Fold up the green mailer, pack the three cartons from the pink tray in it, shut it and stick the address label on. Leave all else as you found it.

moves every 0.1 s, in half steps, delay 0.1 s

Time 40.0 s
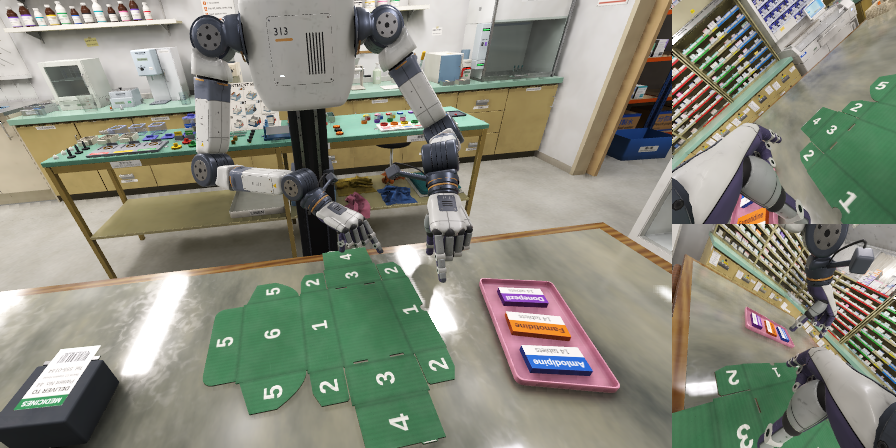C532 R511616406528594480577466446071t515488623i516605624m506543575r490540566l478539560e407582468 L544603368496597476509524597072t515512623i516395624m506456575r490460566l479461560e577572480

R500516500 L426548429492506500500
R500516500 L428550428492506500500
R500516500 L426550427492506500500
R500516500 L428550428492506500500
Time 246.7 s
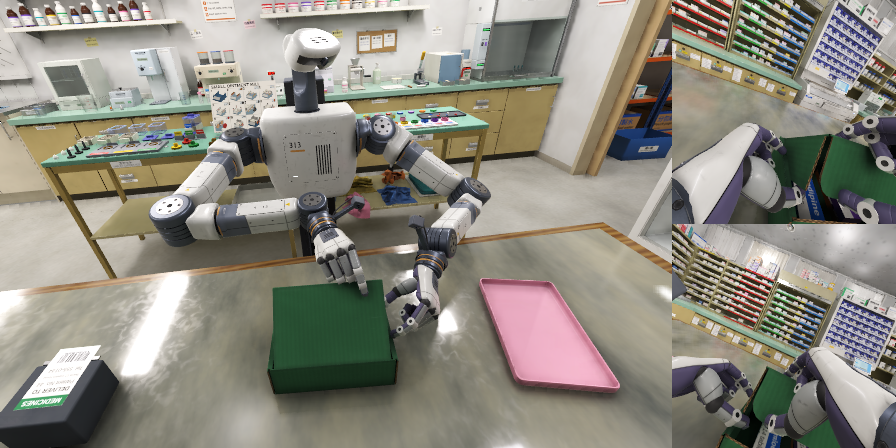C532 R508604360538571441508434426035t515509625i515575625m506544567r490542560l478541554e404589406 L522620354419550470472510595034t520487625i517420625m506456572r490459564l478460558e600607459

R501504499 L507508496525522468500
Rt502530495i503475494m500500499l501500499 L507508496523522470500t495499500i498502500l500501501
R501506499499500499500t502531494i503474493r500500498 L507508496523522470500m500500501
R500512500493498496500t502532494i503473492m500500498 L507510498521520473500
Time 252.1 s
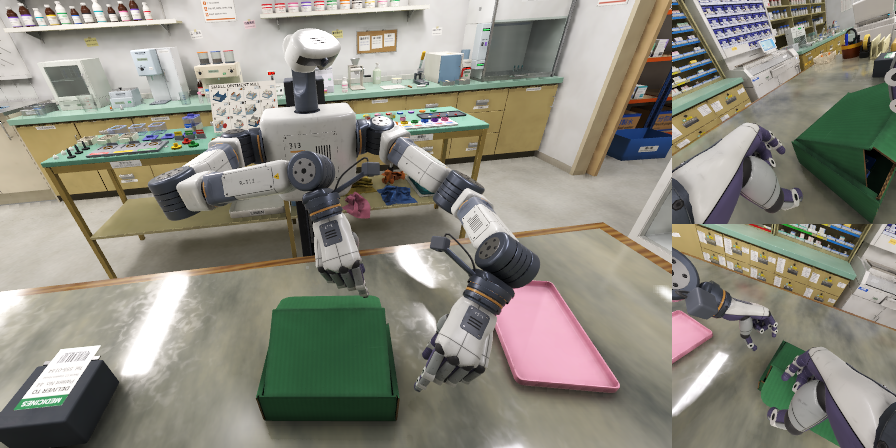C532 R509598359532594507503507400028t515517625i515576625m507544574r490540566l479539559e413568403 L532620325461592500547520586036t515488625i515418626m506456574r490459566l479461560e570589424

R505504489465506505500t500496500i500504500 L483514481496506496500
R507506487462506505500 L480512486497502497500
R507508487461506507500t500496500i500503500 L479512491
R507510487463506506500e508498500 L474512492
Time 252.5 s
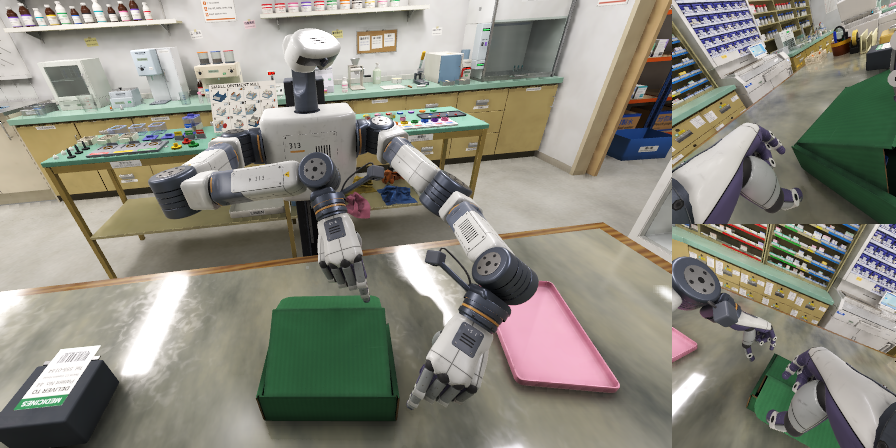C532 R510599356528594483500483401033t515514625i515580625m507544574r490540566l479539559e414568402 L528622321464593499551521583036t515488625i515418626m506456574r490459566l479461560e564588421

R505514489470504505500 L473514496e491502497
R503518489 L466512504
R501524487496502502500 L469508512
R498528482506502500500 L481508515
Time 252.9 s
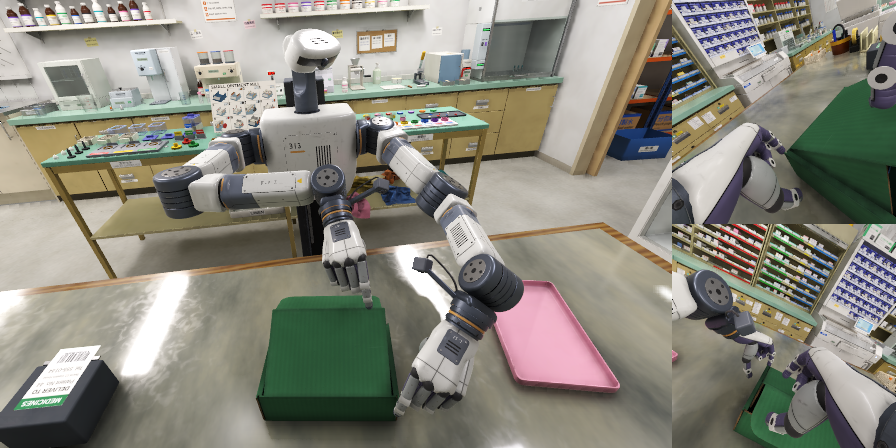C532 R510602353525591467498467406036t515512625i515581625m507544574r490540566l479539559e416569402 L522624321464593498551521583036t515488625i515418626m506456574r490459566l479461560e564590421

R501524473513500501500 L493504510
R499516466518500501500
R499506466514500500500t500504500i500498500
R498500479497500500500t500511499i500491500m500500499r500500498l500500499 Li501500500
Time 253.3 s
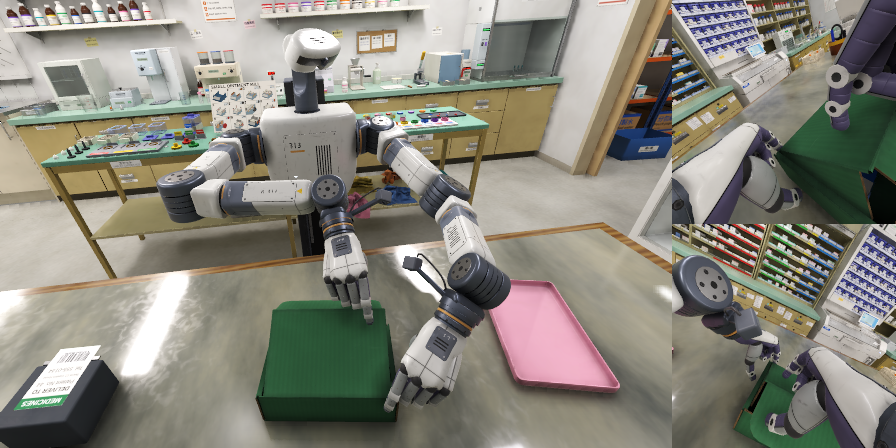C532 R510606348524594475498475403037t515510625i515581625m507544574r490540566l479539559e417571402 L521625323464593498551521583036t515488625i514418626m506456574r490459566l479461560e565591422

R498498493479500499500t501520497i501483498m500500497r500500497l500500497 Li501501500
R499496501469500498500t502531494i503473494r500500497
R497498500467500496500m500500497r500500497l501501497 Li501503500
R499500499466498495500t499495501i499510502m500500502r500500502l500500502e487508499 Li501505500
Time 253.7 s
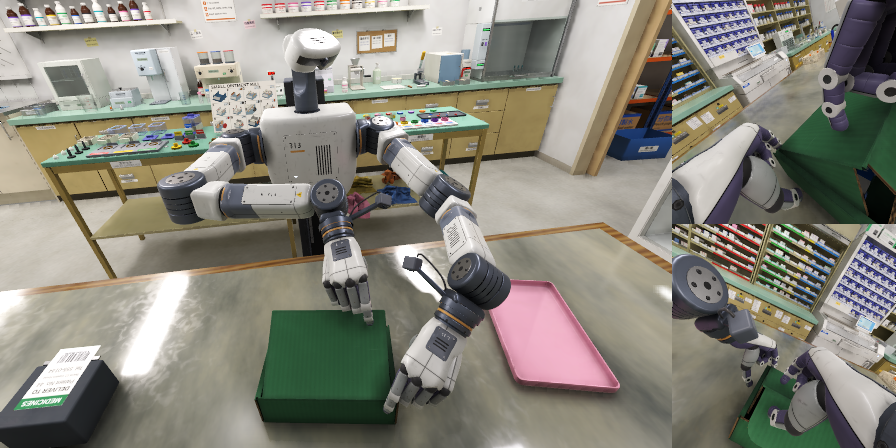C532 R510605346525590464498463407009t516527623i517560622m507544571r490540563l479539557e416572402 L521625322464593498551521584038t515488625i514414625m506456574r490459566l479461560e565591422

R499504499465498497500t498489502i497518504r500500502l500500502 Li502507500
R499504499463496495500t498487502i497518504 Li502508500
R499506499466496495500i499504501r500500501l500500502 Li502508500
R499506499472498495500t499500501i500498500m500500501 Li502508500
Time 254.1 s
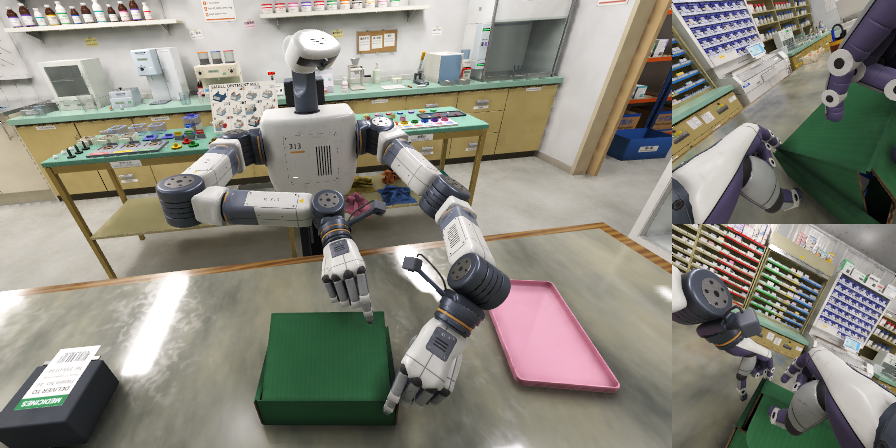C532 R510605346528578445498443418028t515516624i515575625m507544574r490540565l478539558e414576402 L521625322464593498551521584038t515488625i515415625m506456574r490459566l479461560e565591422

R499504499480500498500t499504501 Li502509500
Rt499508500
Rt500510500 Li502510500
Rt500512499
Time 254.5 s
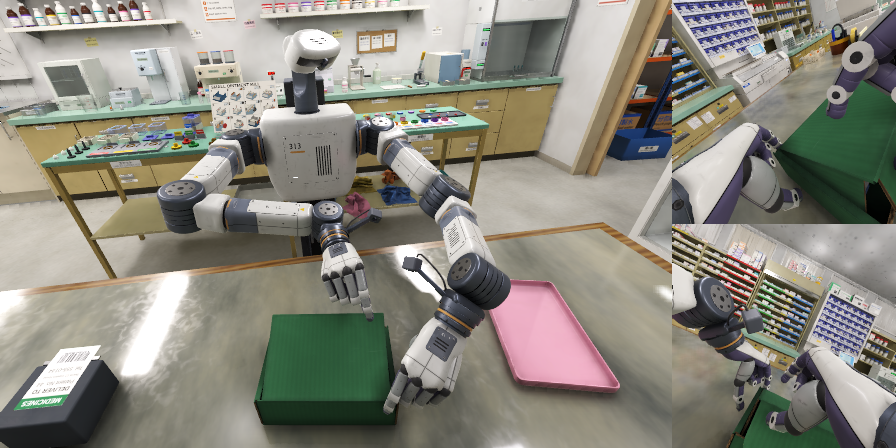C532 R510604346530572437498434425030t514513625i515572625m507543574r490540566l478539560e413577403 L521625322464593498551521584038t515488625i515415625m506456574r490459566l479461560e565591422

Rt500513499 Li502511499
Rt500514498
Rt501514498 Li502512499
R498502493t501513498
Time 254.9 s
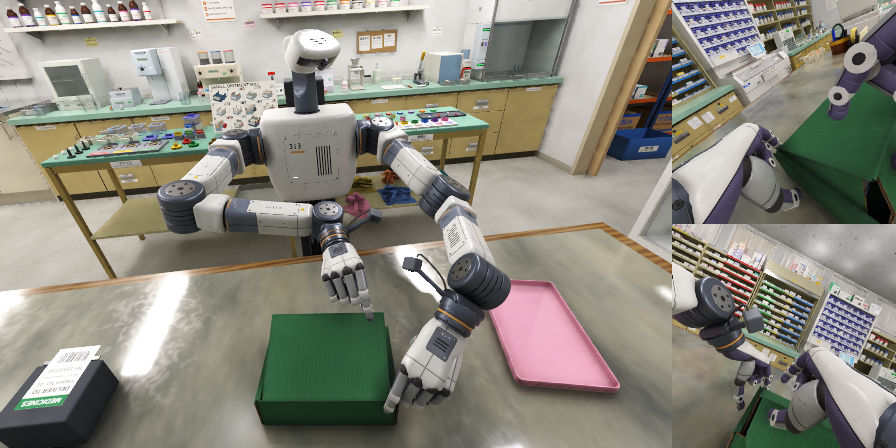C532 R510605346530572437498434424025t514518625i515572625m507543574r490540566l478539560e413577403 L521625322464593498550521584037t515488625i515416625m506456574r490459566l479461560e565591422

Rt501512498 Li502512500
Rt501512498 Li502513500
hold
R498502490t501511498 Li502514499
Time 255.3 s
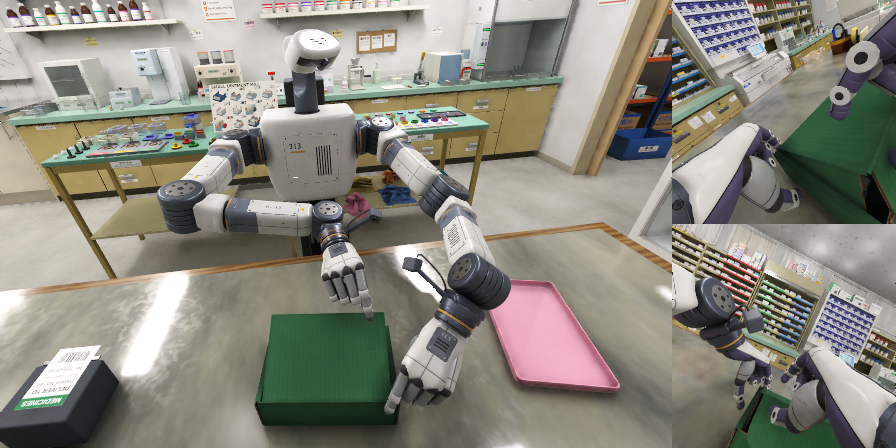C532 R510605346530572437498435424021t515521624i515572625m507543574r490540566l478539560e413577403 L521625322464593498550521584037t515488625i514415625m506456574r490459566l479461560e565591422

R498500487 Li503515499
R497494483
R498490482 Li504516499
R498486479t500510498
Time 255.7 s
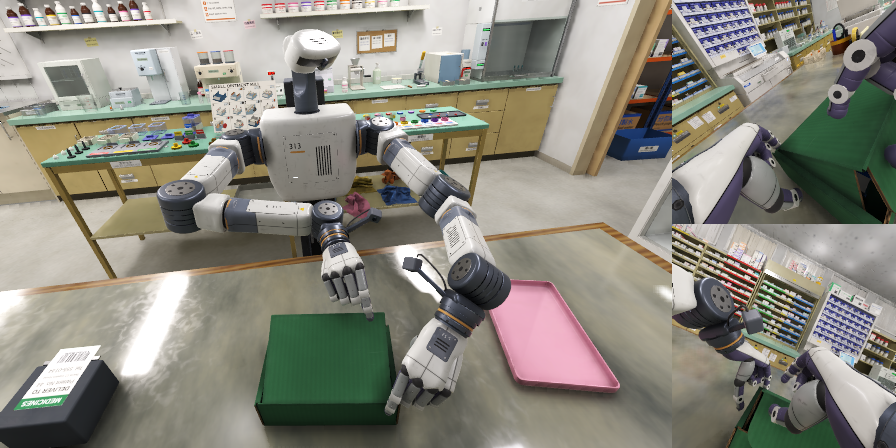C532 R510604346530572437498435424021t515522624i515572625m507543574r490540566l478539560e413577403 L521625322464593498550521584038t515488625i514415625m506456574r490459566l479461560e565591422

R498484479 Li504517499
R498484479e497488500 Li504518499
R497488477e500490500 Li504518499
R498494479e500492500 Li504519499
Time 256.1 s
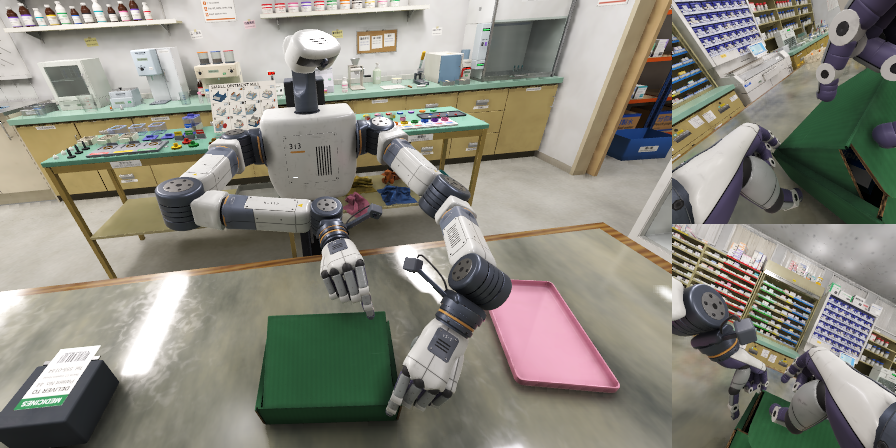C532 R510600343530572437498435424019t514524624i515572625m507543574r490540566l478539560e413574402 L521625322464593498550521584037t515488625i514416625m506456574r490459566l479461560e565591422

R498498482t501508499 Li505519498
Rt501507499
Rt502506500 Li505519498
Li505519498
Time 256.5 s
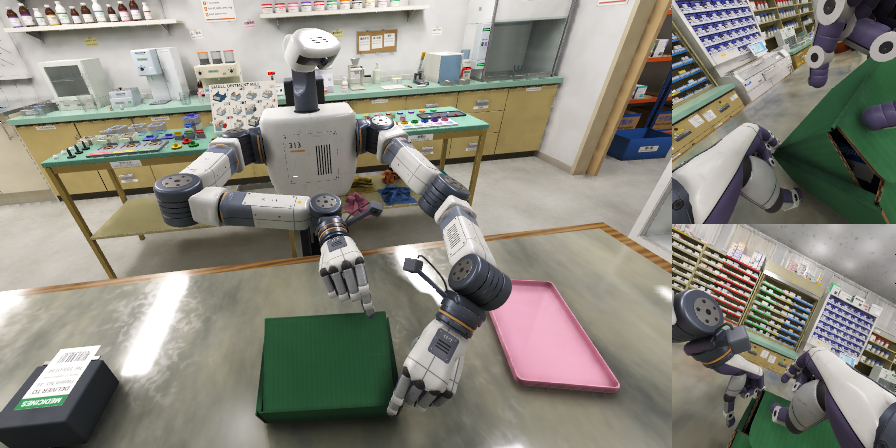C532 R510598342530572437498435424019t514524624i515572625m507543574r490540566l478539560e413573402 L521626322465593498549520584037t515488625i514417625m506456574r490459566l479461560e565591422

Rt502506500
hold
Rt502507500 Li505519498
R500512489
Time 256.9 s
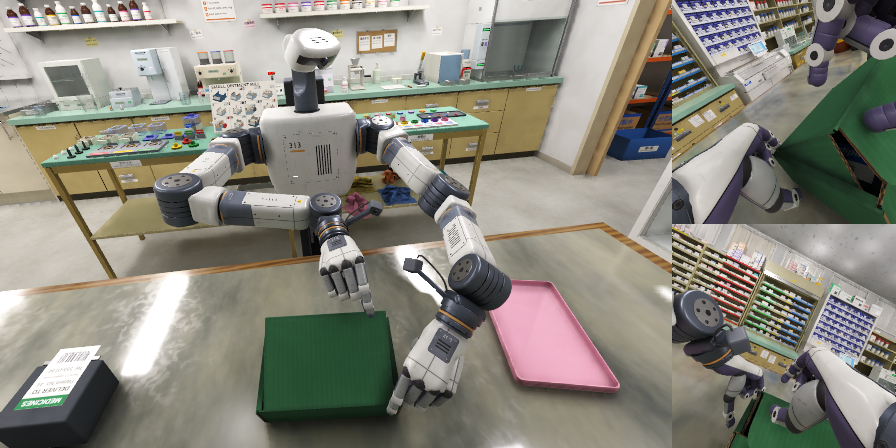C532 R510598342530572437498435424021t514522624i515572625m507543574r490540566l478539560e413573402 L521626322465594498549520585036t515488625i514417625m506456574r490459566l479461560e565591422

R500516492
R500520494t503508499
R499524499t503509499
R499528501
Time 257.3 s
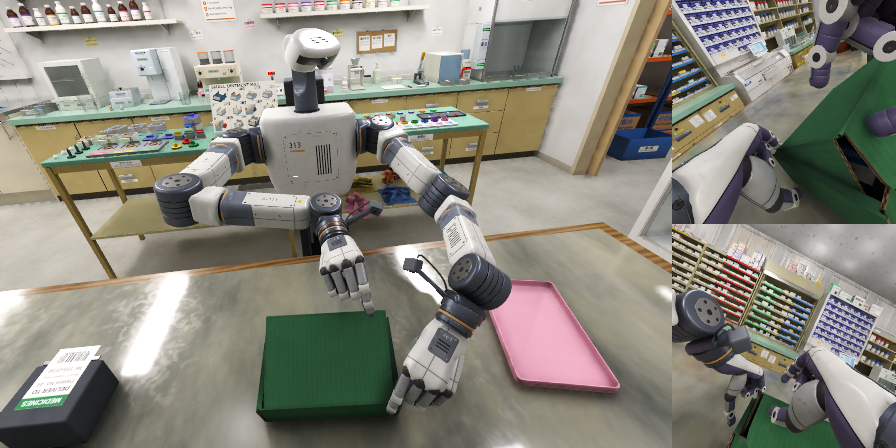C532 R510598343530572437498435424022t515521625i515572625m507543574r490540566l478539560e413574402 L521625322465594498549521584036t515488625i515419625m506456574r490459566l479461560e565591422

R499530501
R499530499t502508498 Li504516498
R500528497
R500524497t500509498 L494498506501504501500t500501500i503515499
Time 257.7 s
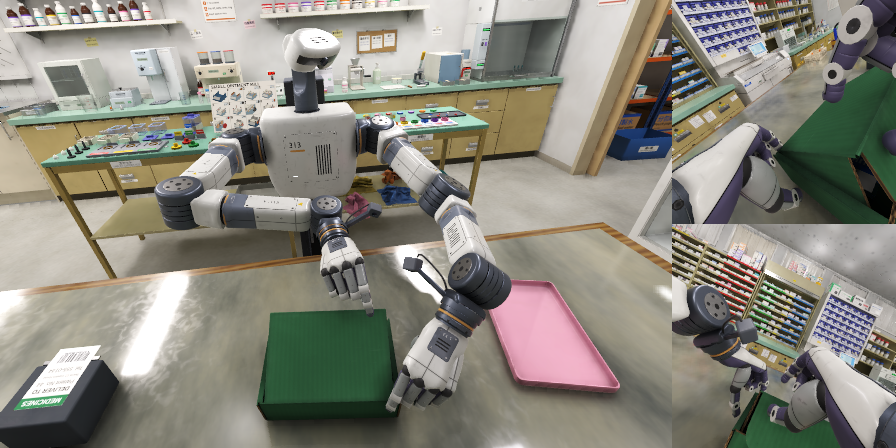C532 R510602346530572438499435424022t517521625i515572625m507543574r490540566l478539560e413576403 L521625322464593498550521584035t515488625i516420625m506456574r490459566l479461560e565591422

R499520501t499510499 L496498510507502501500i503514499
R497516503t498510499 L496496516514502500500t500502500i502512499
R497512509e500502500 L496494521520500500500i502512499
R497506511t498511498 L495494526525500499500t500502500i502510499
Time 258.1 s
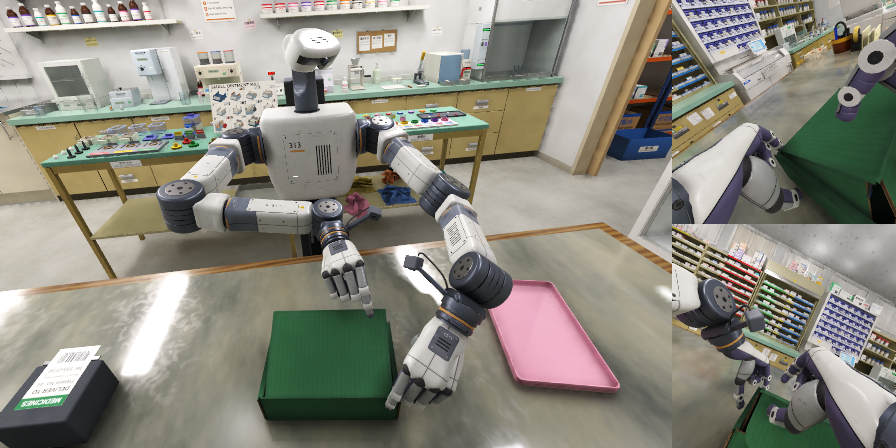C532 R510604348530572438499435424023t517520625i515572625m507543574r490540566l478539560e413577403 L521625323464593503549516586037t515489625i516419626m506456574r490459566l479461560e565589422

R499504516t498512498 L495492528528498499500
R499502516 L495492528530498498500t500503499i502509499
R499502516t500512498 L496492530530498498500
R499502516t501512498 L498492528528498499500t500503500i502509500
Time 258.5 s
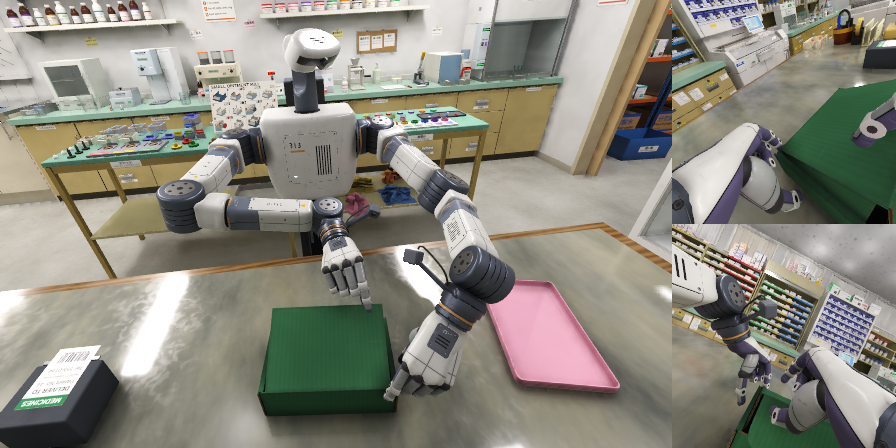C532 R510605352530572437498435424021t513521624i515572625m507543574r490540566l478539560e413577403 L521623328465592519546500589041t515491624i516415626m506456574r490459566l479461560e562585420

R499504516t502511498 L496492527527496501500t500502500
R500504514 L495492526526496502500t500503500i502509500
R500502508t503509499 L496494524523492505500
R502502507e503500500 L496496521520490508500t500504500i502508501
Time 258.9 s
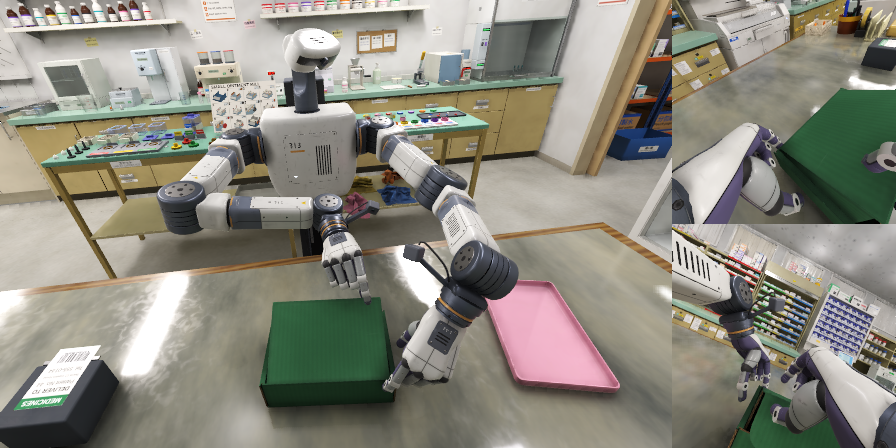C532 R510605356530572437498434424019t514524624i515572625m507543574r490540566l478539560e413578403 L521622333463587533542484589046t515495624i515410625m506456574r490459566l479461560e561583419

R500502506t503508499e503498500 L496496521519488509500
R499502504e500500500 L496496521516486510500t500505500i503508502
R499504504t502506499 L498496520516484510500
R500504503 L498496520514484511500t500505500i503509502
